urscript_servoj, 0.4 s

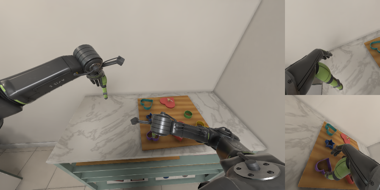R joints 31 43 -47 137 17 -115 84, 382 -214 76, 1 1 -100, 86 -51 1, 65, tips 15 7 124, 24 86 126, 6 87 126, -10 41 65, -22 39 59. L joints 97 13 -80 83 -119 89 -112, 569 -10 272, 0 0 -100, -100 0 0, 96, tips 15 12 123, 21 -106 124, 4 -106 125, -13 -107 122, -28 -104 102. Torso joints 464. Base. Camera 103 -33 584, 72 -29 -63, -37 -93 0
servoj([0.5367, 0.7526, -0.8160, 2.3993, 0.2894, -2.0122, 1.4660]) # right
rq_move(83) # right
set_thumb([0.015, 0.007, 0.124]) # right
set_index([0.024, 0.086, 0.126]) # right
set_middle([0.006, 0.087, 0.126]) # right
set_ring([-0.010, 0.041, 0.065]) # right
set_little([-0.022, 0.039, 0.059]) # right
servoj([1.6993, 0.2216, -1.3996, 1.4426, -2.0766, 1.5505, -1.9598]) # left
rq_move(0) # left
set_thumb([0.015, 0.012, 0.123]) # left
set_index([0.021, -0.106, 0.124]) # left
set_middle([0.004, -0.106, 0.125]) # left
set_ring([-0.013, -0.107, 0.122]) # left
set_little([-0.028, -0.104, 0.102]) # left
set_torso([0.464])
set_base([0.000, 0.000, 0.0000])

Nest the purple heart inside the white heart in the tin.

servoj([0.5278, 0.7412, -0.8361, 2.3834, 0.2645, -2.0014, 1.4685]) # right
rq_move(82) # right
set_index([0.024, 0.087, 0.126]) # right
set_little([-0.021, 0.039, 0.059]) # right
set_base([0.000, 0.000, 0.0002])
